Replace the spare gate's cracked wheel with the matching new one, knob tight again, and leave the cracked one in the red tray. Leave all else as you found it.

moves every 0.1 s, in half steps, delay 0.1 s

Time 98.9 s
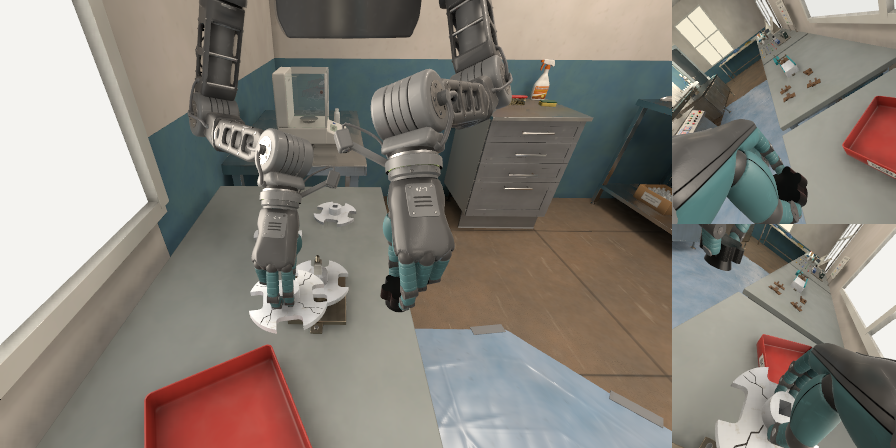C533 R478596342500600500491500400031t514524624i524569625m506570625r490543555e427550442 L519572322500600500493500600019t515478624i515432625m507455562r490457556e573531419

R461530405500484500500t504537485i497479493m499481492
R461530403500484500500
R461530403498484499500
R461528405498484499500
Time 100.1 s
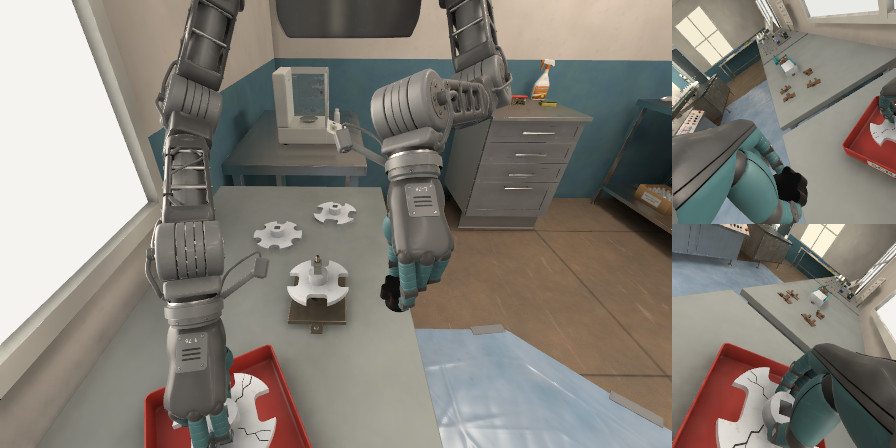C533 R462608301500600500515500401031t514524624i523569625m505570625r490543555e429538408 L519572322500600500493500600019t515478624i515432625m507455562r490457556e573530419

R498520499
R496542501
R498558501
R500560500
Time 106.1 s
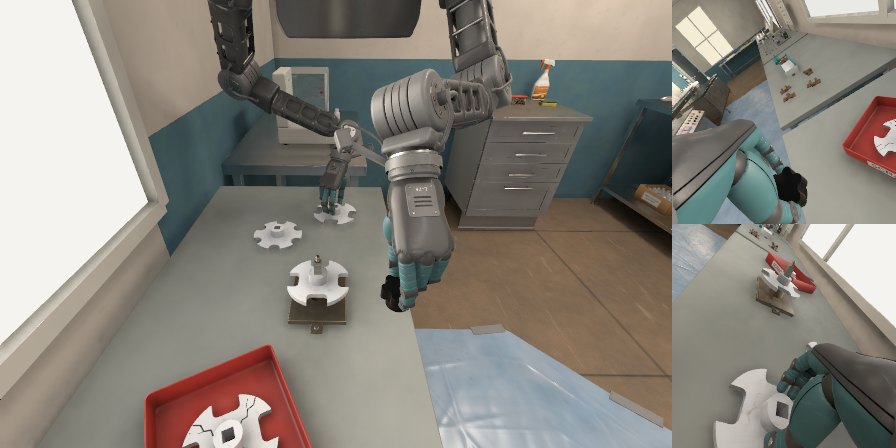C533 R500624461500600500453500412041t515518624i524575626m506575625r490540566e430537500 L519572322500600500493500600020t514478624i515432625m507455562r490457556e573531419

Rt500510500i500494500m500495500
Rt500502499i500498499m500499499
Rt501510497i499496498m500497498r500500498
Rt502516496i498492498m500493497r500500497
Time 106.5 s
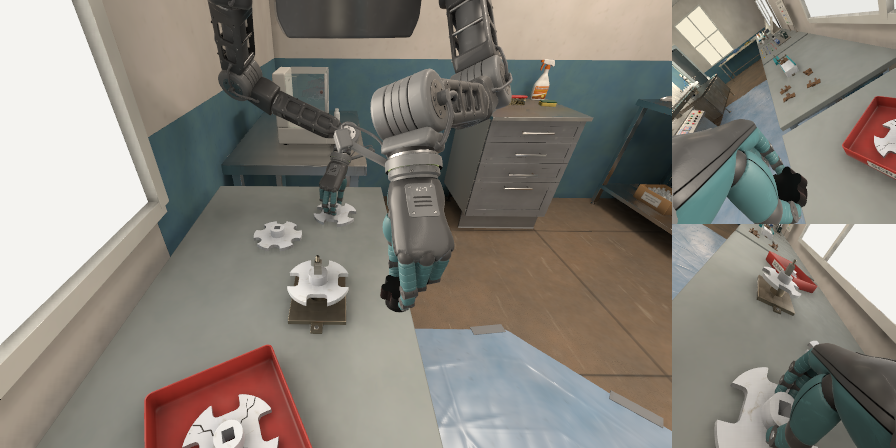C533 R500625461500600500453500412035t515521625i524571626m506571625r490540566e431537500 L519572322500600500493500600020t514478624i515432625m507455562r490457556e573531419

Rt502517496m500492498
R500496500t502518496i499490498m500491498r500500497
R500478500r500500497
R500456500t501518496
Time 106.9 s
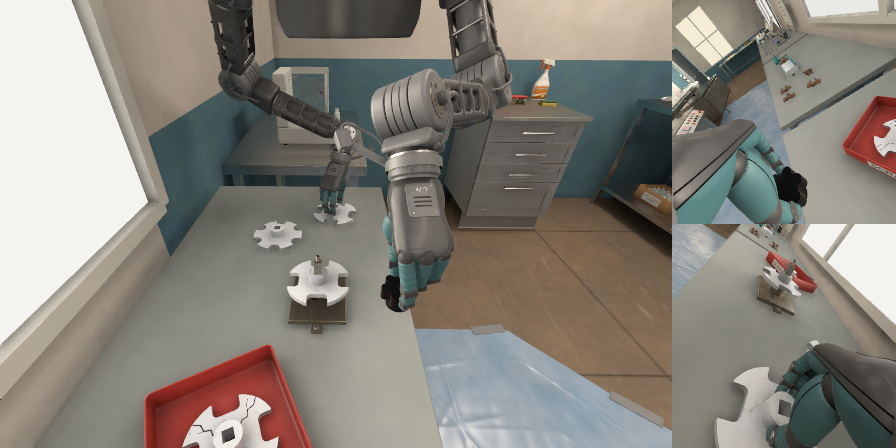C533 R500624461500600500453500412033t515522624i524570625m506570625r490540562e431537500 L519572322500600500493500600020t514478624i515432625m507455562r490457556e573531419

R499432489r500500497
R498418472498498499500
R495430440498496499500r500501497e476500491
R488452411500494500500
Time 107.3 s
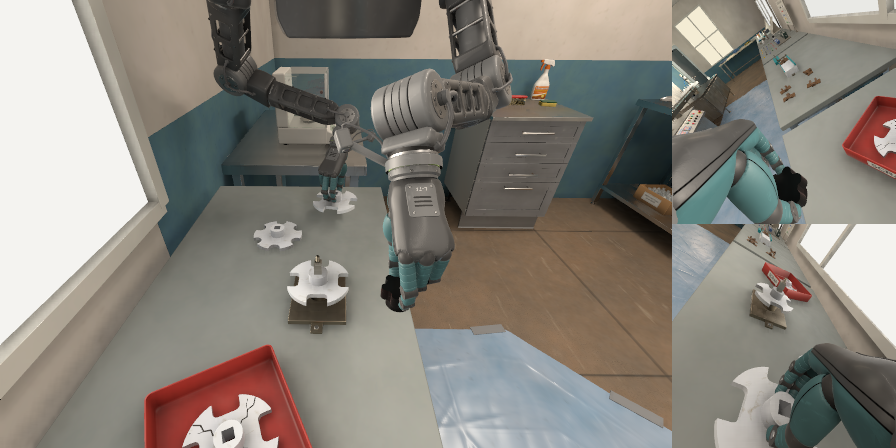C533 R500610457500600500453500411033t515522624i524570625m506570625r490540559e427534502 L519572322500600500493500600020t514478624i515432625m507455562r490457556e573531419

R488466392500492500500
R488470392500492500500r500501499
R488472392500494500500
R488472392500494500500e501528452
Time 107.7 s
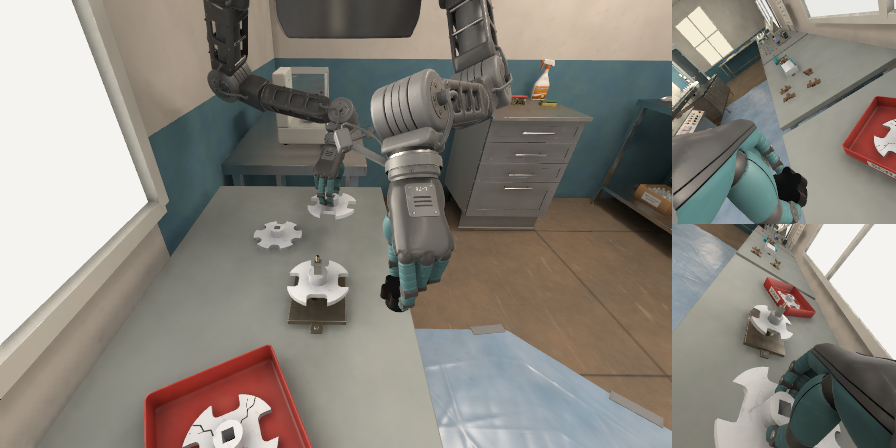C533 R497603436500600500458500409033t515522624i524570625m506570625r490542557e425538496 L519572322500600500493500600020t514478624i515432625m507455562r490457556e573531419

R488472392498492499500r500501499e501528448
R488472392498492499500e503528447
R488470392500492500500e510526445
R488470390500494500500e511526441
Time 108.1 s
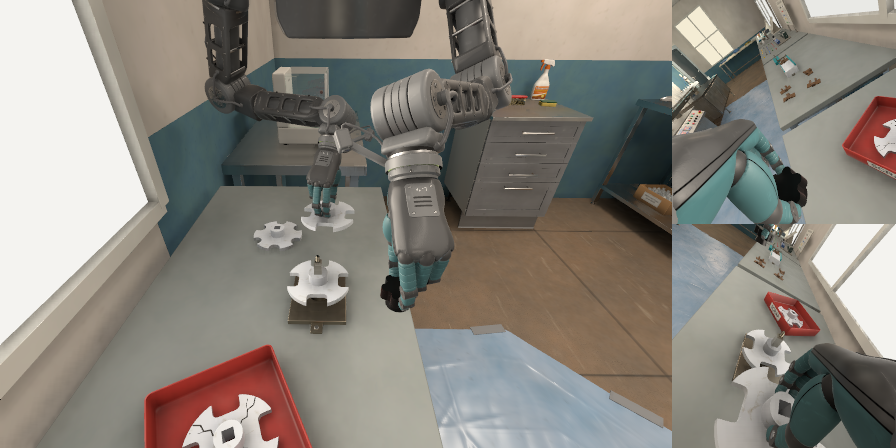C533 R495597413500600500463500407033t515522624i524570625m506570625r490543556e425544486 L519572322500600500493500600020t514478624i515432625m507455562r490457556e573531419

R486476390500494500500e512524437
R486484392500492500500e511522432
R487490394498492499500e511520432
R488496399498494499500e511516432
